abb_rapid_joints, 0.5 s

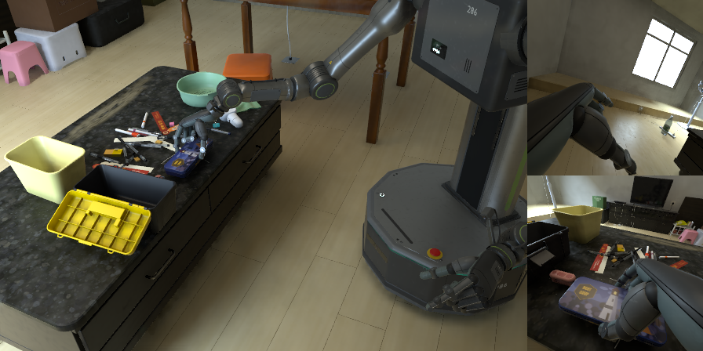R joints 32 20 66 8 -55 57, 827 -390 50, 31 33 -89, 72 -69 0, 53, tips 18 7 148, 18 102 149, 7 54 74, -12 51 67, -26 49 60. L joints -26 32 120 -32 -24 120, 479 469 133, 82 -32 -47, -50 -80 -33, 79, tips 18 10 148, 18 -122 148, 7 -52 88, -12 -48 79, -26 -46 71. Torso joints 450. Camera 1029 1007 978, -25 -76 -60, -94 34 -3
T_ROB_R: MoveAbsJ [32.2,20.4,66.0,8.3,-55.0,57.0], vmax, fine, tool0;
T_ROB_R: g_MoveTo 53.0;
T_ROB_R: Set_thumb [17.9,7.1,148.1];
T_ROB_R: Set_index [18.0,101.7,149.0];
T_ROB_R: Set_middle [7.3,54.1,74.2];
T_ROB_R: Set_ring [-12.2,50.7,66.7];
T_ROB_R: Set_little [-26.1,49.4,60.5];
T_ROB_L: MoveAbsJ [-25.7,32.5,120.0,-31.6,-24.0,120.5], vmax, fine, tool0;
T_ROB_L: g_MoveTo 79.4;
T_ROB_L: Set_thumb [18.1,10.1,147.8];
T_ROB_L: Set_index [18.0,-122.0,148.3];
T_ROB_L: Set_middle [7.1,-52.1,88.1];
T_ROB_L: Set_ring [-12.0,-47.8,79.0];
T_ROB_L: Set_little [-25.6,-46.3,71.0];
Set_torso [450.0];

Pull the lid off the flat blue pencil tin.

T_ROB_R: MoveAbsJ [34.8,21.9,80.1,16.8,-69.6,48.3], vmax, fine, tool0;
T_ROB_R: g_MoveTo 37.8;
T_ROB_R: Set_thumb [20.0,41.5,144.1];
T_ROB_R: Set_index [21.1,68.6,144.1];
T_ROB_R: Set_middle [7.3,54.1,74.1];
T_ROB_R: Set_ring [-12.0,50.2,66.9];
T_ROB_R: Set_little [-25.3,48.6,60.6];
T_ROB_L: MoveAbsJ [-16.2,25.9,119.5,8.2,-20.7,87.1], vmax, fine, tool0;
T_ROB_L: g_MoveTo 79.5;
T_ROB_L: Set_thumb [18.0,9.9,147.9];
T_ROB_L: Set_index [18.0,-121.8,148.4];
T_ROB_L: Set_middle [7.1,-52.1,87.9];
T_ROB_L: Set_ring [-12.0,-48.1,79.4];
T_ROB_L: Set_little [-25.3,-46.3,70.8];
